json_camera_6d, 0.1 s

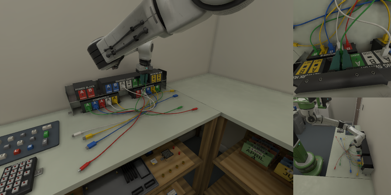R -20 -102 866, -8 80 60, -86 25 -45, 10. Base. Camera 419, -3 -89 -45
{"arm": {"position": [-0.020, -0.102, 0.866], "rotation": [0.506, 0.549, -0.665, -0.859, 0.252, -0.446], "gripper": 0.010}, "base": [0.000, 0.000, 0.000]}

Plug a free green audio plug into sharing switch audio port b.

{"arm": {"position": [-0.022, -0.105, 0.869], "rotation": [0.506, 0.550, -0.664, -0.859, 0.253, -0.446], "gripper": 0.000}, "base": [0.000, 0.000, 0.000]}
